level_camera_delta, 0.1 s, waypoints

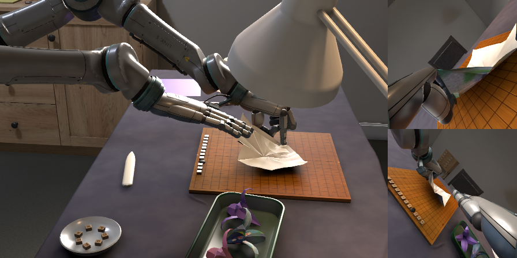R 7 427 835, 21 98 -6, 97 -21 14, 26, tips 56 104 74, 27 140 92, 4 149 98, -17 140 95, -40 119 82. L 200 495 1020, 38 93 1, -87 35 34, 0, tips 21 -45 80, 18 -49 119, 6 -36 87, -8 -31 78, -19 -32 71. Camera 1255, 0 42 91, 100 0 0

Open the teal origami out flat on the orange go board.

R519510517500500500499t499500501i500500500m500500499r500502498l500501499 L500500500t499500499i500500500m500500501r499500501l500500500
